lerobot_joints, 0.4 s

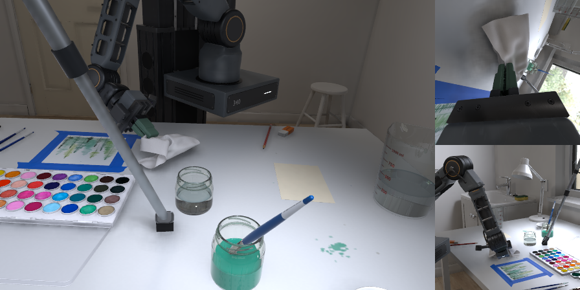R joints 94 47 111 65 64 -84, 185 -384 44, 83 13 -55, 47 37 80, 2. Torso joints 435. Camera 759 -800 358, -59 68 -43, 74 67 5
{"j1.pos": 94.3, "j2.pos": 47.0, "j3.pos": 111.5, "j4.pos": 64.9, "j5.pos": 64.2, "j6.pos": -83.7, "grip.pos": 2, "t1.pos": 434.7}

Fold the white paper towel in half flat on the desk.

{"j1.pos": 94.3, "j2.pos": 47.1, "j3.pos": 111.5, "j4.pos": 65.0, "j5.pos": 60.9, "j6.pos": -83.4, "grip.pos": 4, "t1.pos": 434.7}
